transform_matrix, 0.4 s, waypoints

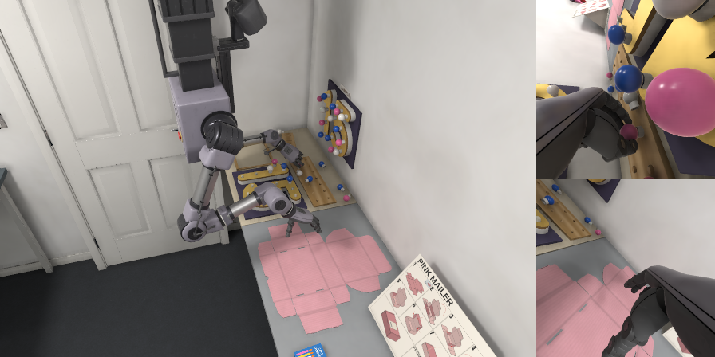R 295 -303 964, 1 -11 -99, 100 8 0, 96, tips 15 -12 123, 26 105 124, 5 106 125, -16 106 122, -40 102 103. L 514 267 844, 61 18 -77, -28 96 1, 25, tips 15 -27 125, 22 -67 126, 5 -66 125, -11 -40 65, -27 -38 59. Base. Camera -141 -1256 2082, 23 74 -63, 95 -32 -2
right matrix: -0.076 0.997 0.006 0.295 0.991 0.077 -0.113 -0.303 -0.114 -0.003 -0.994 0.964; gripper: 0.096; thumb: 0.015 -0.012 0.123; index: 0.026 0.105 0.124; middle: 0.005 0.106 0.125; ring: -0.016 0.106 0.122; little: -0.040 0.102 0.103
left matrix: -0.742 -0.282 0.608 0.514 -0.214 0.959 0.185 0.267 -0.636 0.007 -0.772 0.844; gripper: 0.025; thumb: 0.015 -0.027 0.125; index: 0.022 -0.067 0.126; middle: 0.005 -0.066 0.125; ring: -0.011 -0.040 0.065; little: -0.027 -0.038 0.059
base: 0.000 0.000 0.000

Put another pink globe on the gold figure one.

right matrix: -0.076 0.997 0.006 0.295 0.991 0.077 -0.114 -0.303 -0.114 -0.003 -0.994 0.965
left matrix: -0.742 -0.283 0.608 0.513 -0.214 0.959 0.184 0.267 -0.635 0.007 -0.772 0.852; gripper: 0.009; thumb: 0.016 -0.040 0.121; index: 0.021 -0.060 0.124; middle: 0.005 -0.059 0.123; ring: -0.011 -0.040 0.061; little: -0.027 -0.038 0.055
